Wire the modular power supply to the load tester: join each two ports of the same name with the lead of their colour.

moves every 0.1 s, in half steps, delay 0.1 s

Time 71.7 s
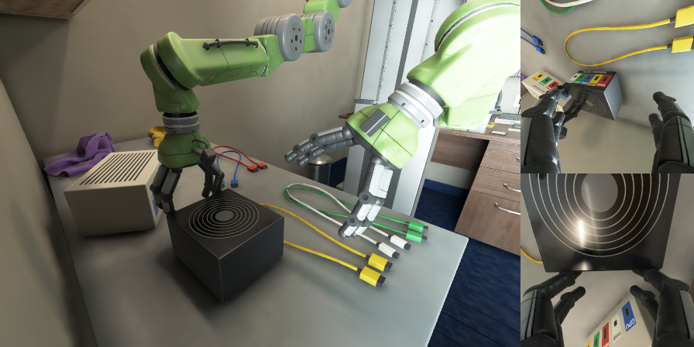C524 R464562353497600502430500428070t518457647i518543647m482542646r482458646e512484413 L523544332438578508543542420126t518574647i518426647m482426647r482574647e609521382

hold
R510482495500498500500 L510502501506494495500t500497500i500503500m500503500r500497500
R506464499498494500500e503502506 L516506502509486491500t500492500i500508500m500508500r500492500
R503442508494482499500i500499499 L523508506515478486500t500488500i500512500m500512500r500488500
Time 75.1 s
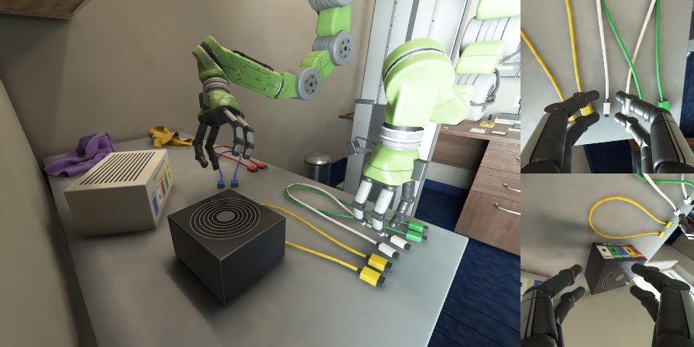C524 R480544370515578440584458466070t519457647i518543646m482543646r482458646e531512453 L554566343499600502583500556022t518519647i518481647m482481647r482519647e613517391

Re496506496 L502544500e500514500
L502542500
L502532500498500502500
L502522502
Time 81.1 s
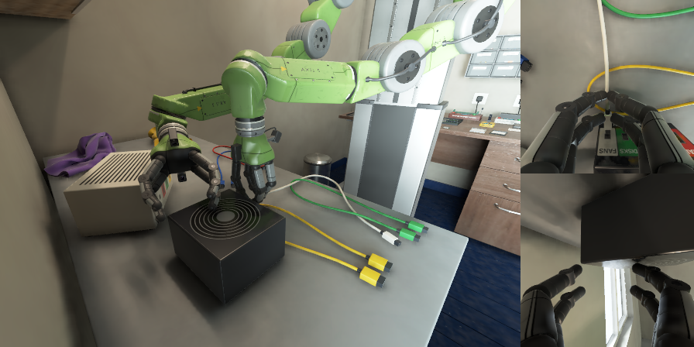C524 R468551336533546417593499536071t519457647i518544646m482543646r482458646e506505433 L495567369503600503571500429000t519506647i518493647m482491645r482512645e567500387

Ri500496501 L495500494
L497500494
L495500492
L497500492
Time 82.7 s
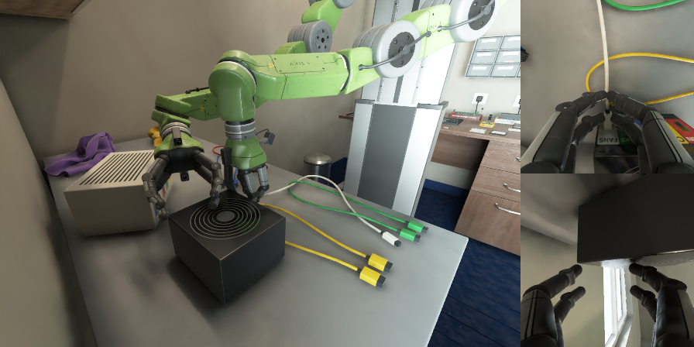C524 R469551336532545417593499536066t519457647i518539647m482543646r482458646e507506434 L492567365505600504570499428000t519506647i518493647m482491645r482512645e561494384

Ri500505501
Ri500506500
hold
Ri500507500 L491498491
R504524502 L493498493
R502524500i500508500 L498498496
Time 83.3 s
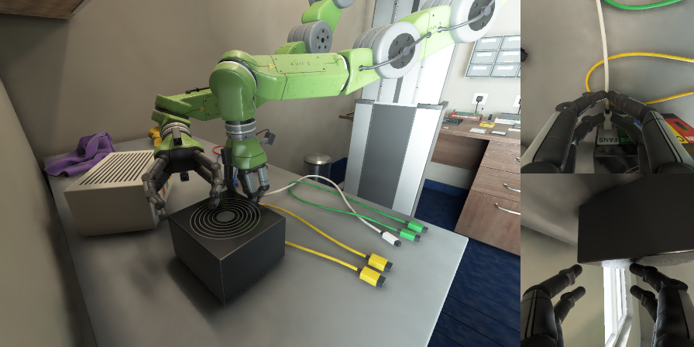C524 R469551336532545417593500536067t519457647i518540647m482543646r482458646e507506434 L492567365505600503569499428000t519506647i518493647m482491645r482512645e561494384

R502524500 L500498498
R504524500i500507501 L502500500
hold
Ri500503501
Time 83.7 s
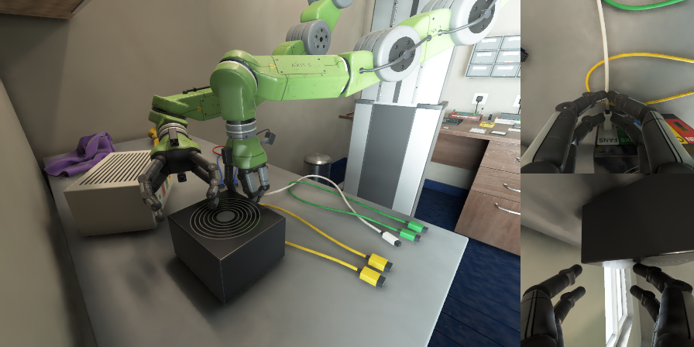C524 R467551336533545417593499536072t519457647i518545646m482543646r482458646e506505433 L492567365504600503570499428000t519506647i518493647m482491645r482512645e563496385

Ri500502501
L500500500
Ri500502502 Lt500467477i500545464m500541470r500459471
Ri500501502 Lt500477485i500534476m500531481r500468481
Lt500498495i500509493m500508495r500490495
Lt500513500i500489499m500490501r500507501
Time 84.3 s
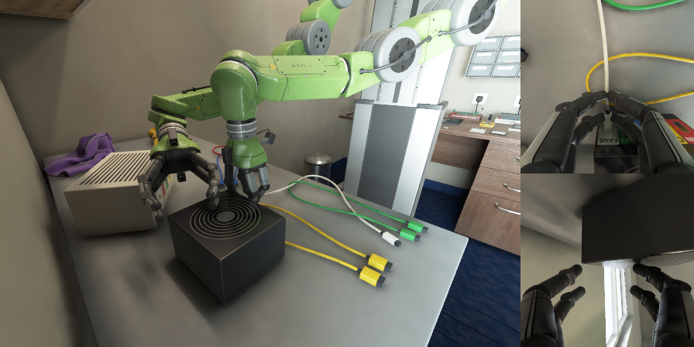C524 R467551336533546417593499536072t519457647i518545647m482543646r482458646e506505433 L492567366504600503570499428000t519507647i518492647m482490645r482512645e563496385

Ri500501501 L502500500t500515500i500485500m500487501r500510501
Lt500514501i500484501m500487502r500510501
Ri500500501 Lt500506500i500492501m500493501r500506501
Lt500501500i500498500m500499500r500501500
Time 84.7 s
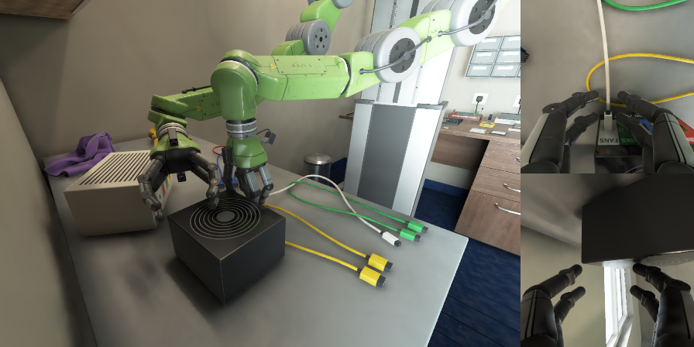C524 R467551336533546417593499536072t519457647i518545647m482543646r482458646e506505433 L492567366504600503570499428029t519523646i518478646m482478646r482522646e563496385

R510522503 L502498498t500499500i500501500m500501500r500499500
R510506503i500499501 L502488498
R508486503503500506500 L502472498500500502500t500499500
R509456507507500505500 L504452496500500504500e510504499
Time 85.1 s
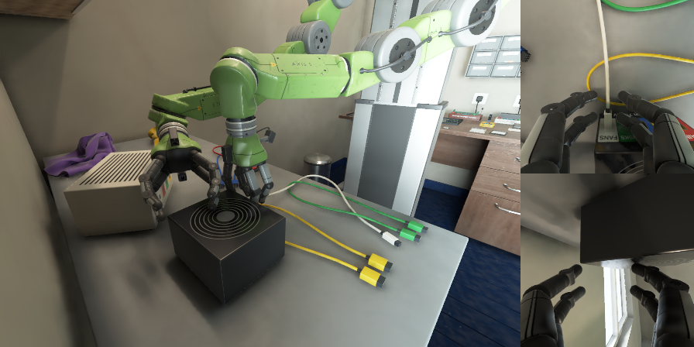C524 R468551336533547418593499536069t519457647i518542647m482543646r482458646e507506433 L492565365504600503570499428028t519522646i518478646m482478646r482522646e563496385

R508430519509502505500 L509436491501502508500e515512494
R516448553521504506500i500500499 L529436473502504518500
R519484582533506508500 L553448452503508530500
R521510596537506508500 L567464434504508538500
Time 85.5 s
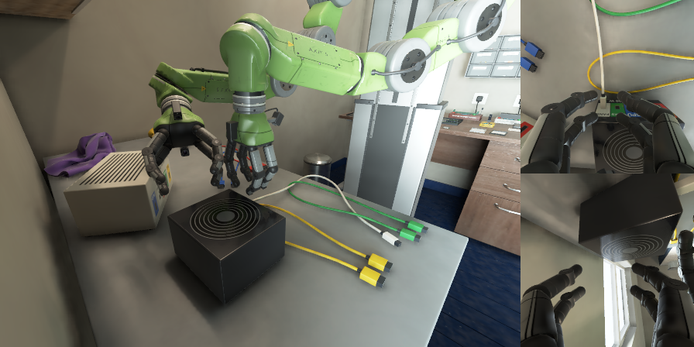C524 R469542344529557423594498534070t519457647i518543647m482543646r482458646e512508438 L494553361494600504568507427028t519522646i518478646m482478646r482522646e569500384

R521524596539506508500 L573476428505508542500
R519532597539508508500 L570484426503510542500
R517534597539508508500 L569486428500510540500
R519534599539508508500 L563488435500508538500
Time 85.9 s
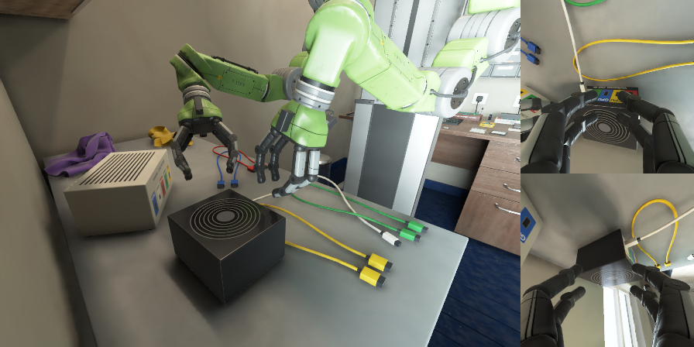C524 R473547365520578440596496527070t519457647i518543647m482543646r482458646e521512446 L508548346464593507557528423027t519522646i518478646m482478646r482522646e590513381

R519532599539508508500 L554488444500506534500
R519532599539510508500 L545490455499504528500
R519532597537510510500 L538492464500502522500
R518532589535508510500 L527496473500502516500
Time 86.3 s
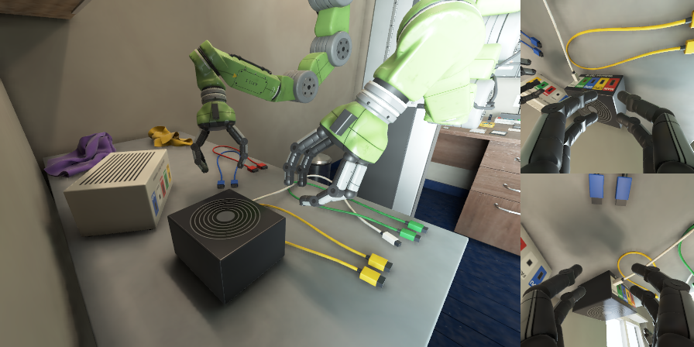C524 R476554386511592462598496518070t519457647i518543647m482543646r482458646e530514452 L518545335444582509546540421027t519522646i518478646m482478646r482522646e604519381

R517530579531508509500 L518496482499502510500
R513532561527508507500 L509498491
R509534545521506506500
R505530524514502502500
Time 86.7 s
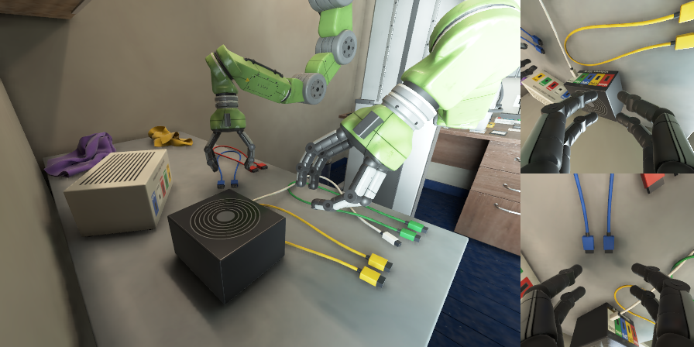C524 R479561401503598481599500512070t519457647i518543647m482543646r482458646e537516457 L521544332439579510542542420027t519522646i518478646m482478646r482522646e608520381

R503524510508502501500
R502514502
hold
hold
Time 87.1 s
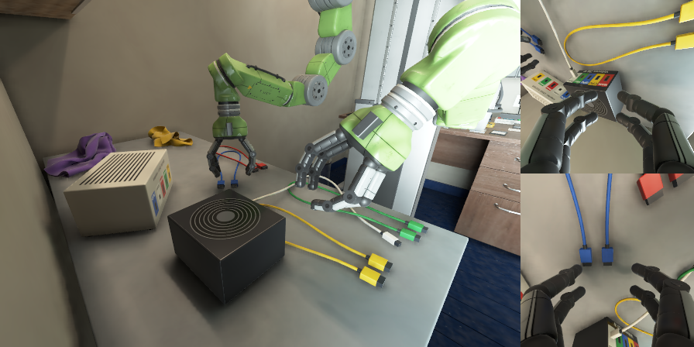C524 R479565403502599486599500511070t519457647i518543647m482543646r482458646e538518458 L521544332439579509543542420027t519522646i518478646m482478646r482522646e608520381

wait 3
L502498504
hold
hold
L502500502
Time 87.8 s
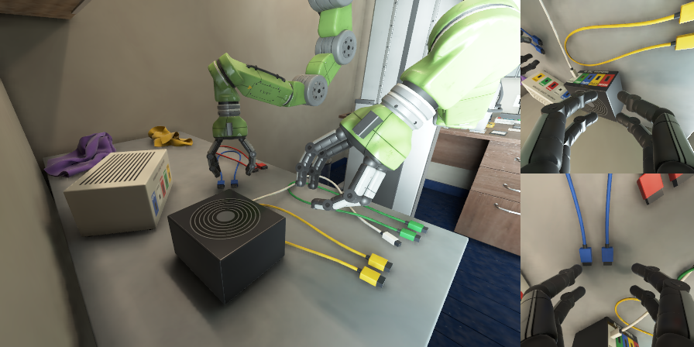C524 R479565403502599486599500511070t519457647i518543647m482543646r482458646e538518458 L521544332439579509543542420027t519522646i518478646m482478646r482522646e608520381

hold
R502502502t500503500i500497500m500497500r500503500
R504516502t500508500i500492500m500491500r500509500
R506532503t500512500i500488500m500488500r500512500
R506542503t500512500i500488500m500488500r500512500
R504542504t500512500i500488500m500488500r500512500
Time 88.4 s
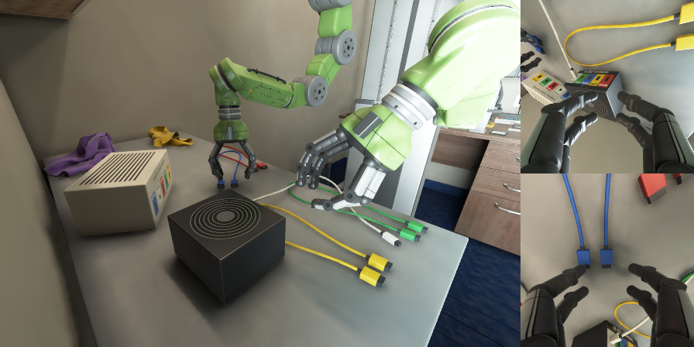C524 R479569403502599486599500511056t519464647i518536647m482535646r482465646e539519458 L522544332439579509543542420027t519522646i518478646m482478646r482522646e608520381

R502532502t500511500i500488500m500489500r500511500
R502520502t500509498i500487497m500488497r500512497
R502510502t500502500i500499500m500499500r500501500
Rt500504499i500496499m500496499r500504499
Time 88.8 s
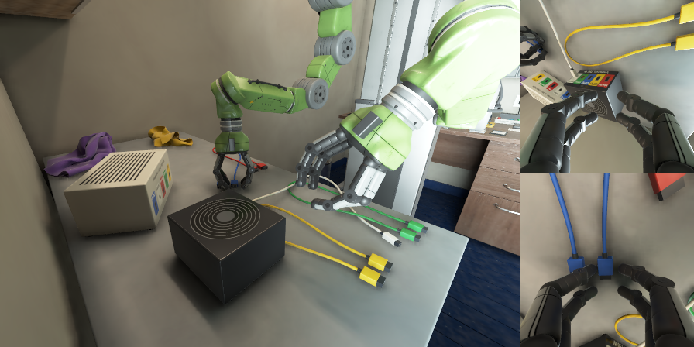C524 R480576404502599486599500511027t519479646i518522646m482521646r482479646e540521459 L521544332439579509543542420027t519522646i518478646m482478646r482522646e608520381

Rt500509498i500488497m500489497r500511497
Rt500515495i500480493m500480493r500520493
Rm500484494
Rt500506499i500494499m500500501r500501501
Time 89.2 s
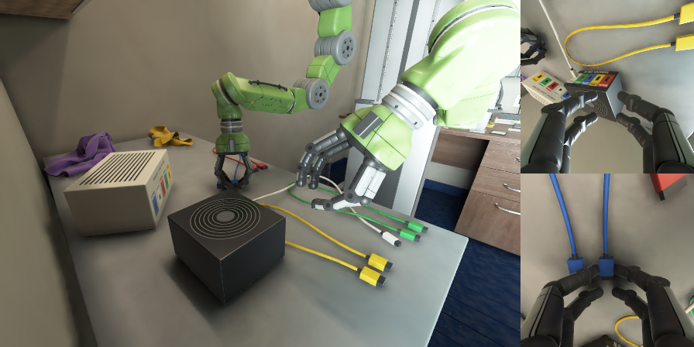C524 R480576404501599486599500511016t519483645i518515645m482510642r482490642e540521459 L522544332439579509543542420027t519522646i518478646m482478646r482522646e608520381

Rt500504499i500497499m500506503r500494503
Rt500514495i500482493m500492497r500508497
Rt500525488i500466481m500475485r500525485
Rt500530483i500459473m500468478r500532478
